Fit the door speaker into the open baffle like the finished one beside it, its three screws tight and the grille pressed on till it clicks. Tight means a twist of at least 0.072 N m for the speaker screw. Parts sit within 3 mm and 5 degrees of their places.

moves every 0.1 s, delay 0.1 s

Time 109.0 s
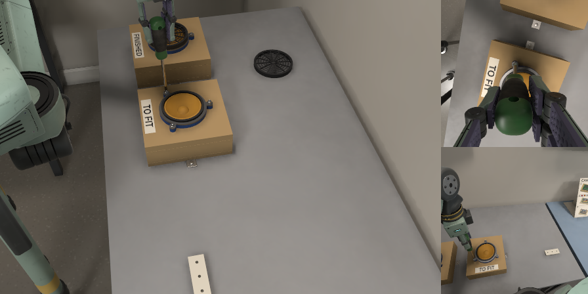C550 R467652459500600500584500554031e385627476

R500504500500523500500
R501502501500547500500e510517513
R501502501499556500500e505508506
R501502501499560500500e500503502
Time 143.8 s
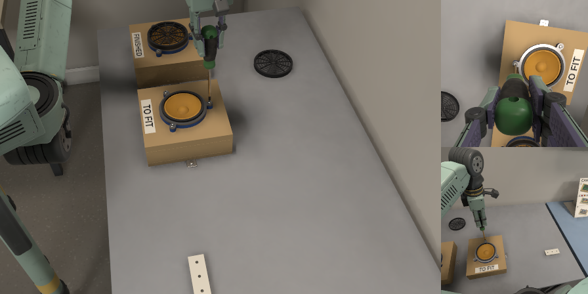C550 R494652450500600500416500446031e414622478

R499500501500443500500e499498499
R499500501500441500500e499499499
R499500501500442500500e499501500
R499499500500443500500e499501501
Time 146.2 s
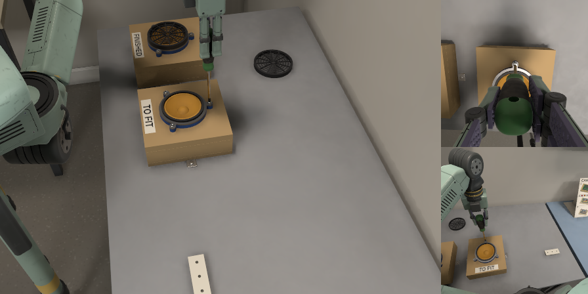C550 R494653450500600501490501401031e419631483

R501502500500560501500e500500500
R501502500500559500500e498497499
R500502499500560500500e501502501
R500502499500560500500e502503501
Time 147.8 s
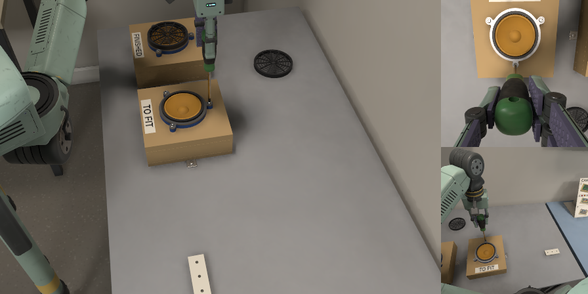C550 R493653449500600500482500598031e421633483

R500501500
R500498500500497500500
R500495500500489500500
R500495500500470500500
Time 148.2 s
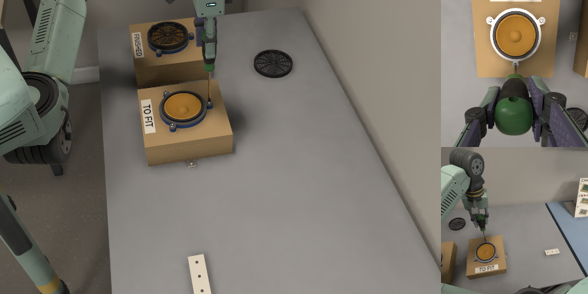C550 R493652449500600500474500597031e420632483

R501498500500452500500e483473487
R501500500500445500500
R501499500500443499500e489484491
R501499501500443499500e498498499
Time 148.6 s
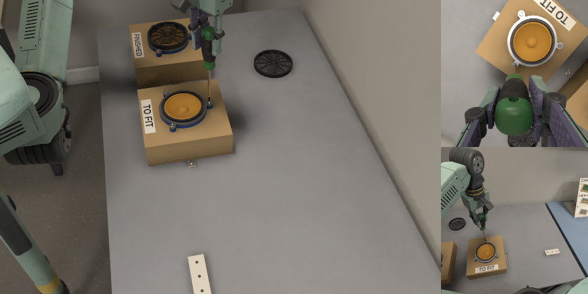C550 R494652449500600500413500550031e414622478

R501500502500442500500e501502501
R500500501500443500500e502502501
R500500501500442500500e502503502
R500500501500442500500e499498499
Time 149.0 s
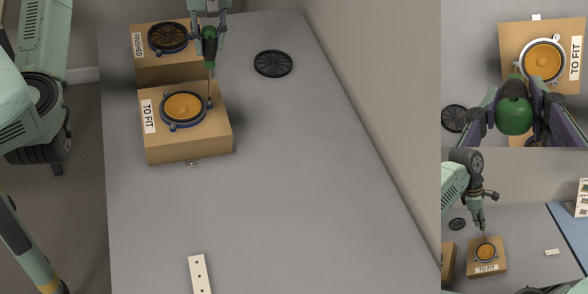C550 R494652450500600500410500456031e414623478

R500500501500442500500e498496498
R499500501500442500500e499499499
R499500501500443500500e500502501
R499500501500442500500e501503502
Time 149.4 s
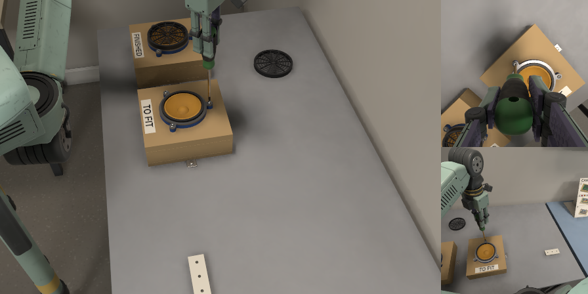C550 R494652450500600500476500403031e414622478

R499500500500442500500e501502502
R499500500500441500500e498497498
R499500500500443500500e497496497
R499500500500441500500e498499499
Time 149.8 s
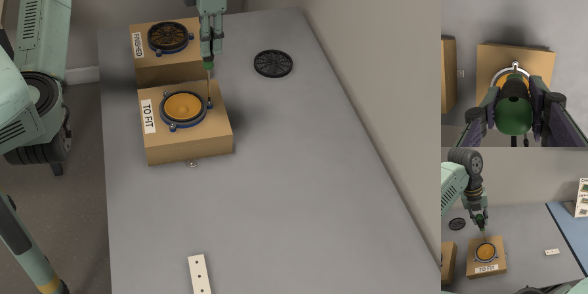C550 R493652450500600500560500420031e413622478

R499500499500441500500e500502501
R499500499500443500500e501502502
R499500499500442500500e501502501
R500500499500441500500e500501501
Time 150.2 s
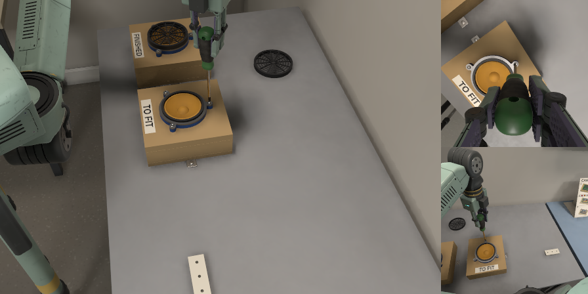C550 R493652450500600500599500484031e413623478

R500500499500447500500e499498499
R500502499500466500500
R500505500500492500500
R500504500499523500500
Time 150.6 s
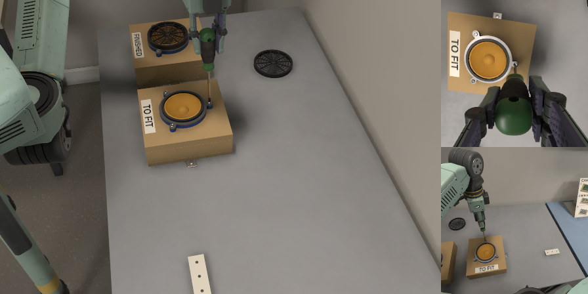C550 R493653450500600500596500528031e412622478

R500502501499547500500
R501502501500557500500
R501502501500560500500e512518509
R501502501499560500500e504507503
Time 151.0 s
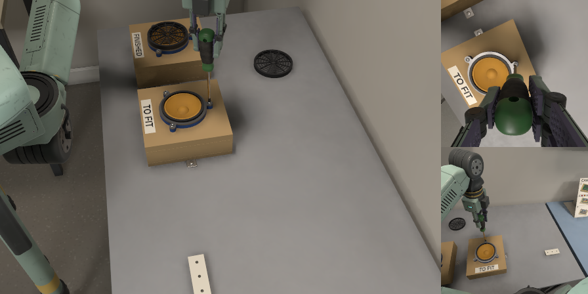C550 R493653450500600501591500458031e418630482

R501502501499560500500e502505502
R501502500500559500500e502503501
R501502500500560500500e500500500
R501502500500560500500e498498499
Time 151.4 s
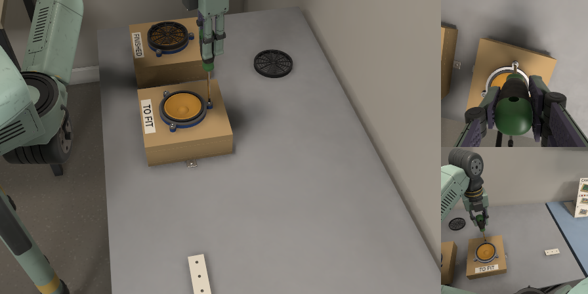C550 R494653450500600500513500401031e419631483

R501502500500561500500e498498499
R501502500500560500500e502503501
R501502500500560500500e502504502
R500502500500560500500e500500500
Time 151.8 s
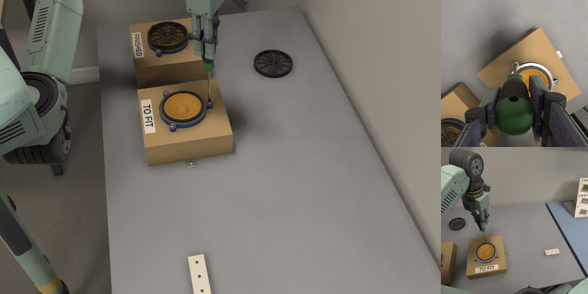C550 R494653450500600500431500428031e419631483

R500502499500560500500e500500500
R500502499500559500500e500500500
R501502499500560500500e500499500
R500502499500559500500e501502501
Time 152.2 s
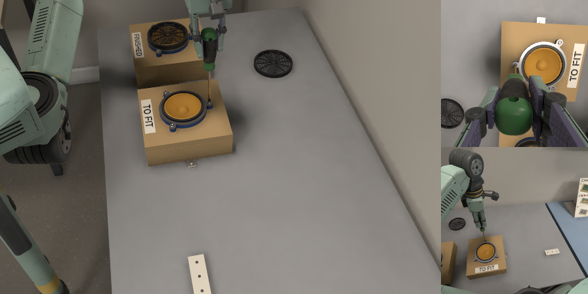C550 R494653450500600500400500496031e419631483

R500502499500561500500e501502501
R500502499500559500500e499500500
R500502500500560500500e497498499
R499502500500559500500e500503501
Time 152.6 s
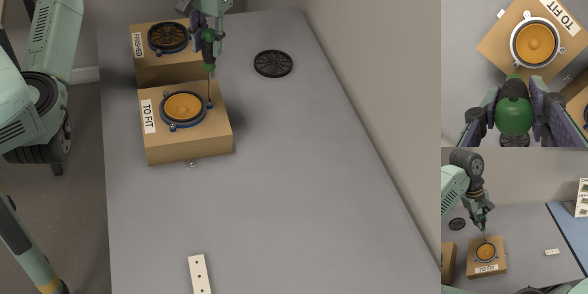C550 R494653450500600500443500582031e419631482

R499502500500555500500e500504502
R500502500500536500500
R500502500500514500500e499500500
hold
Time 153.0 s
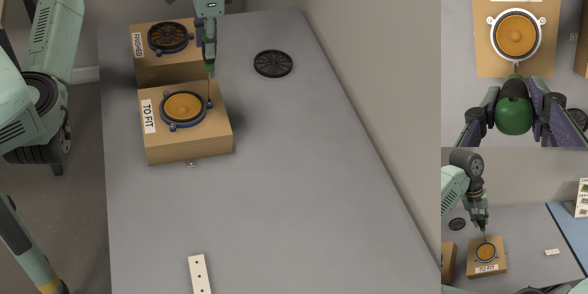C550 R493653450500600500481500598031e419632483

hold
R500498500500497500500
R501495499500489500500
R501495499500471500500
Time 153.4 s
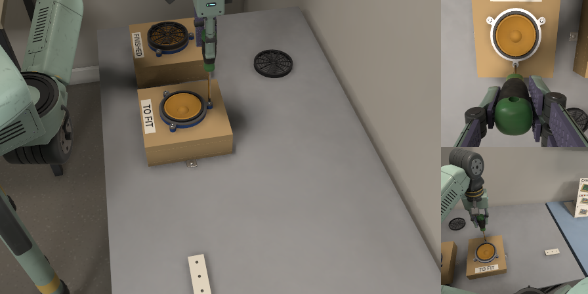C550 R494652449500600500474500597031e418630482

R500498500500452500500
R500499501500444500500e487480489
R501500501500443500500e494491495
R501500501500442500500e499498499
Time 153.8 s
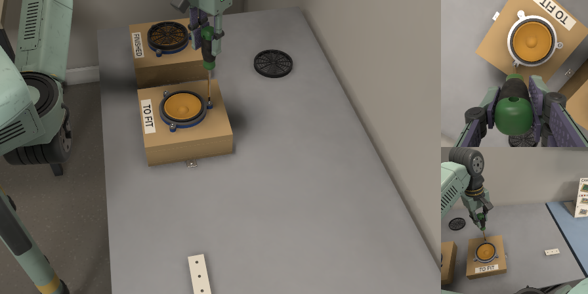C550 R494652450500600500409500541031e414623478

R501500501500441500500e500500500
R500500501500442500500e499499499
R500500501500443500500e499499499
R500500501500442500500e500501501
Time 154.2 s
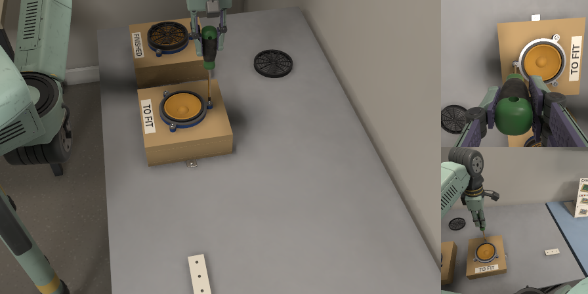C550 R494652450500600500406500465031e414622478

R500500501500443500500e501501501
R499500501500443500500e501501501
R499500501500442500500e498497498
R499500501500443500500e498497498
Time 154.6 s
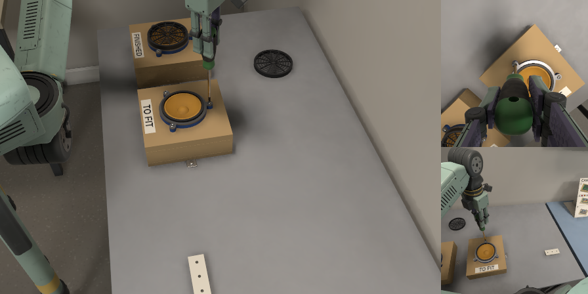C550 R494652450500600500467500406031e413622478

R499499500500443500500e500500500
R499499500500443500500e501502501
R499500500500441500500e501502501
R499500500500442500500e500501501
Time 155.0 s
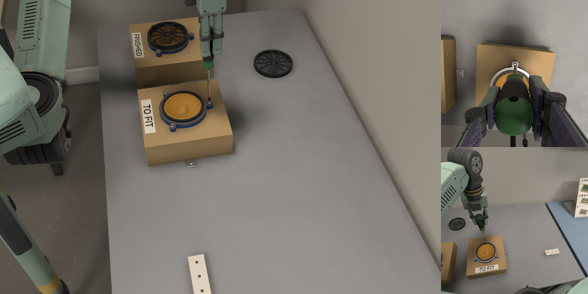C550 R493652450500600500560500420031e413623478

R499500499500441501500e500500500
R499500499500443501500e500500500
R499500499500442500500e499500500
R499500499500443500500e498499499
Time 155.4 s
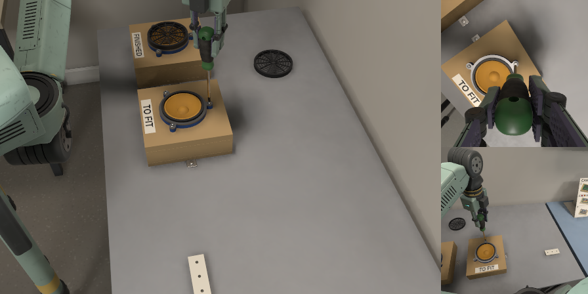C550 R493652450500600500600500495031e413622478

R500501499500445500500e498498499
R500503499500467500500
R500505500500492500500e501504503
R500503500500523500500e509517510
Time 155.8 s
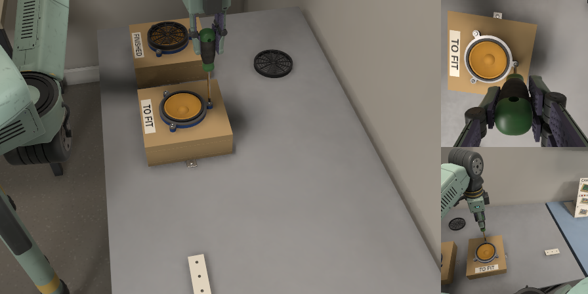C550 R493653450500600500596500528031e412622478

R501502501499547500500
R501502501499557501500
R501502501499559500500e511517508
R500502501499560500500e502505502
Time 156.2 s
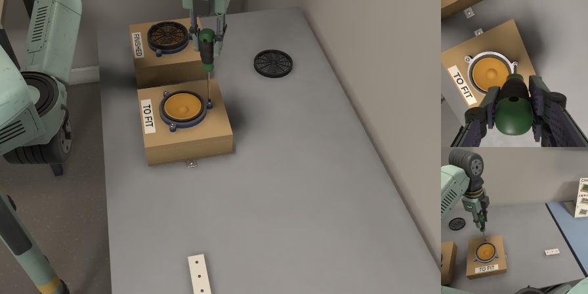C550 R493653450500600500590501457031e419631483

R500502500500560500500e498499500
R501502500500560500500e498497499
R501502500500560501500e501501500
R501502500499559500500e502503501
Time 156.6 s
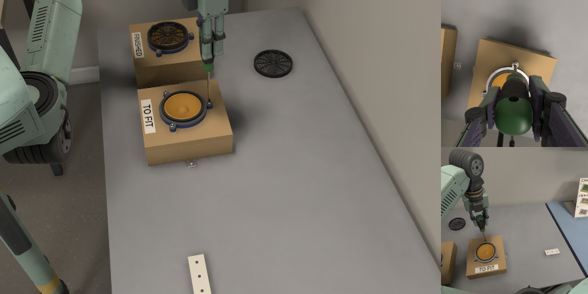C550 R494653450500600501513501401031e419631483

R501502500500559500500e500501501
R501502500500560500500e499499500
R501502500500559500500e500500500
R501502500500560501500e500500500
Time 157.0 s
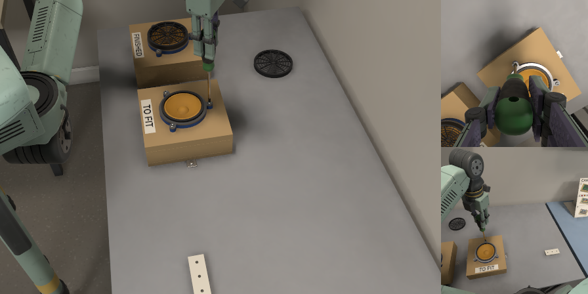C550 R494653450500600500431500427031e419631483

R501502499500560500500e503503501
R500502499500560500500e501503501
R500502499500560500500e498500500
R500502499500560500500e497497499
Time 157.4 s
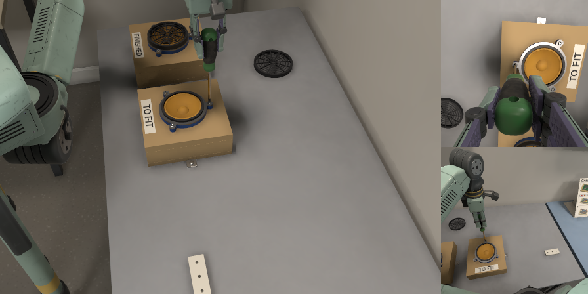C550 R494653450500600500400500508031e419631483

R500502499500560500500e500501501
R500502499500560500500e501503501
R500502500500561500500e500501500
R499502500500559500500e498499500
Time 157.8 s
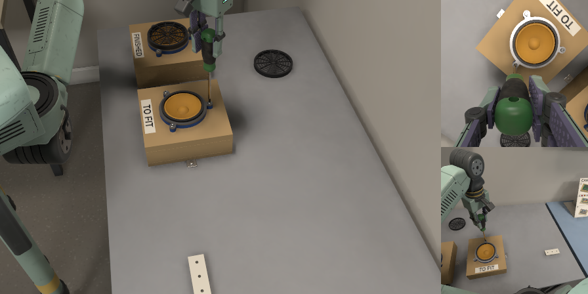C550 R494653450500600500434500575031e419631483

R499502500500555500500e503507503
R500502500500534500500
R501502500500514500500
hold
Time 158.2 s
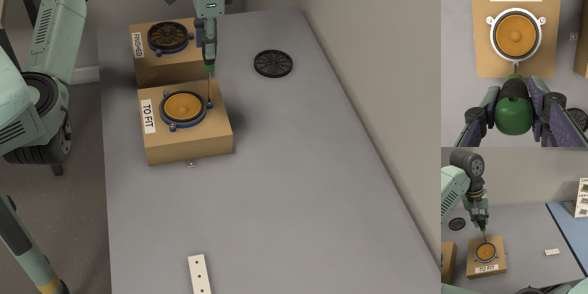C550 R493653449500600500482500598031e421634484

R500502500
R500501500
R500498500500496500500
R500495500500489500500
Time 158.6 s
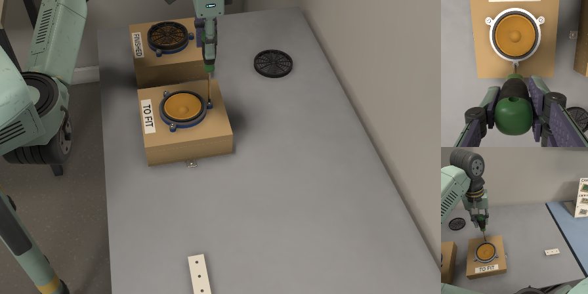C550 R493653449500600500477500597031e421633483

R500495500500470500500
R501498500500452500500e483474488
R501500500500444499500
R501499501500442499500e488483490
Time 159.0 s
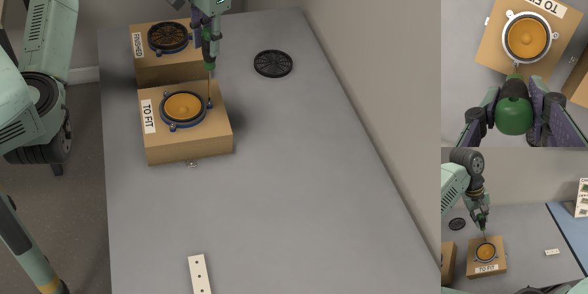C550 R494652449500600500420500559031e415624479

R501499501500443500500e497495497
R501500501500442500500e500499500
R500500501500442500500e500501501
R500500501500443500500e500501500
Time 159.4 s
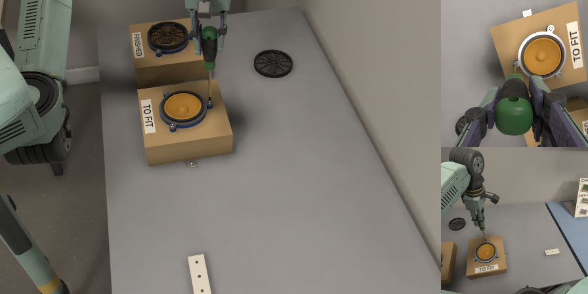C550 R494652450500600500401500487031e414622478

R500500501500442500500e500500500
R500500501500443500500e499500500
R499500501500443500500e499500500
R499500501500442500500e499500500
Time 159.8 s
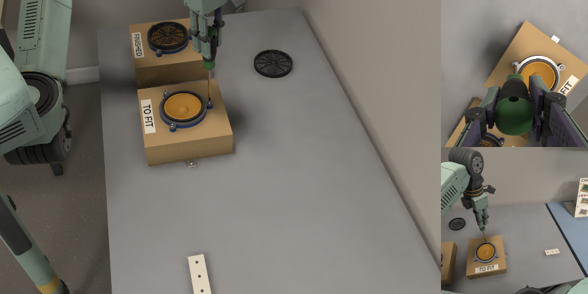C550 R494652450500600500446500416031e414622478

R499500501500441500500e499500500
R499500500500441500500e499500500
R499500500500442500500e499500500
R499499500500443500500e500501501
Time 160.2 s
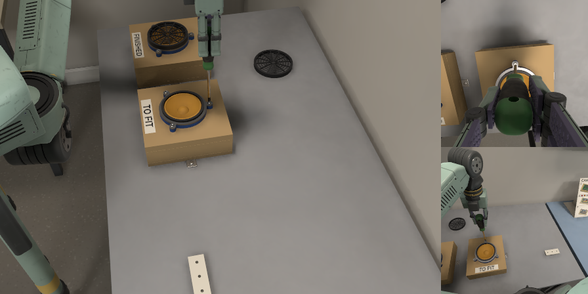C550 R493652450500600500541500409031e413622478

R499500500500442500500e500502501
R499500500500443500500e499500500
R499500499500442500500e498498499
R499500499500443500500e499498499
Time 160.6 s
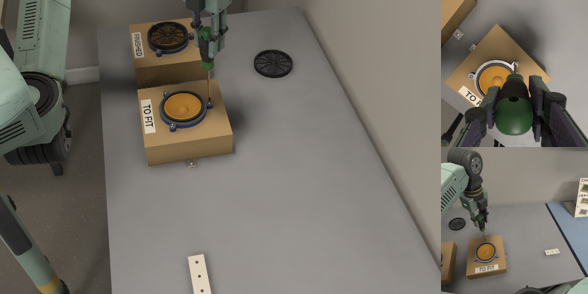C550 R493652450500600500593500463031e413622478

R499500499500443500500e500500500
R500500499500445500500e501502501
R500503499500467500500
R500505499499492501500
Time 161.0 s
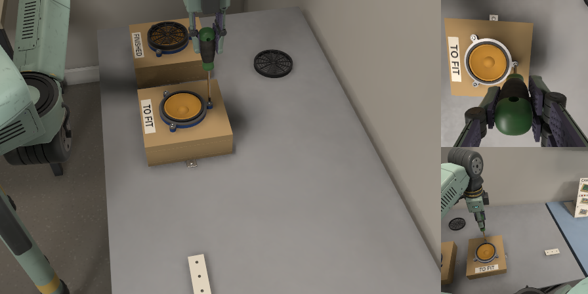C550 R493653450500600500594500534031e412622478

R500503500499522500500
R500502501500546500500
R501502501500556500500
R501502501499559500500e510516508
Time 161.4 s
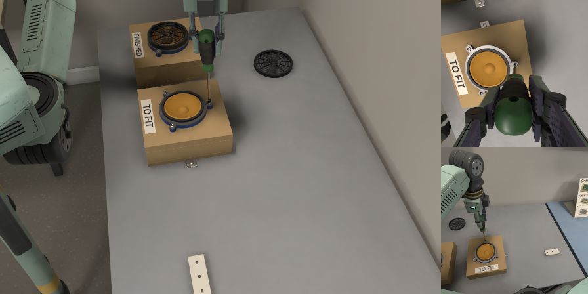C550 R493653450500600501595500469031e417630482

R501502501499558500500e503506503
R500502500499558500500e501503501
R501502500500559500500e502503501
R501502500500559501500e501502501
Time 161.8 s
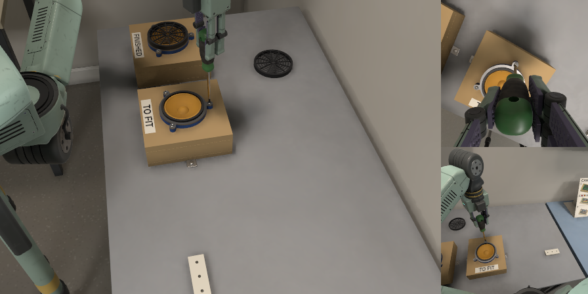C550 R493653450500600501547501412031e418631483

R501502500499558501500e500499500
R501502500499558500500e501502501
R500502500500559500500e501503501
R501502500500559500500e500501500
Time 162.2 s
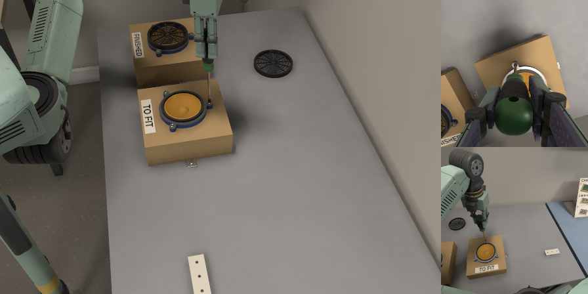C550 R494653450501600501453501412031e419632483

R501502500500558501500e499498499
R501502500500559501500e500499500
R500502499500559500500e499499500
R500502499500560500500e501503501
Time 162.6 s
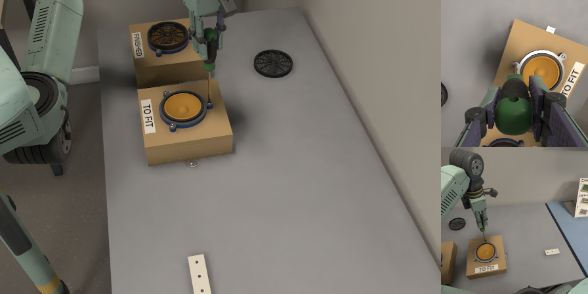C550 R494653450500600500405500468031e419631483

R500502499500559500500e501502501
R500502499500559500500e499499500
R500502499500558500500e499500500
R499502500500559500500e500502501
